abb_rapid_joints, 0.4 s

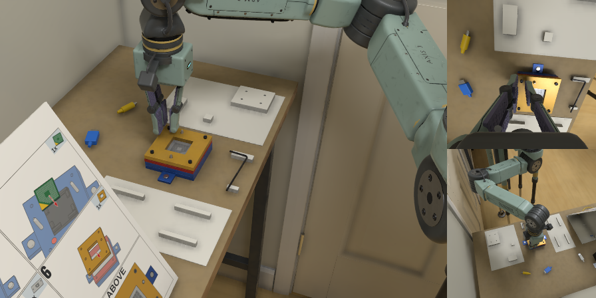R joints 82 100 -78 102 -78 99 -59, 653 -243 52, 0 0 -100, -99 15 0, 13. Torso joints 546. Base. Camera 494 461 594, 6 -76 -64, -99 -10 3
MoveAbsJ [81.7,100.3,-78.3,101.8,-77.5,99.0,-59.2], vmax, fine, tool0;
g_MoveTo 13.0;
Set_torso [545.7];
Set_base [0.0,0.0,0.0];

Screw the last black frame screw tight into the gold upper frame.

MoveAbsJ [82.8,101.0,-78.4,102.6,-76.8,98.4,-114.3], vmax, fine, tool0;
g_MoveTo 12.5;
Set_base [0.0,-0.1,0.0];
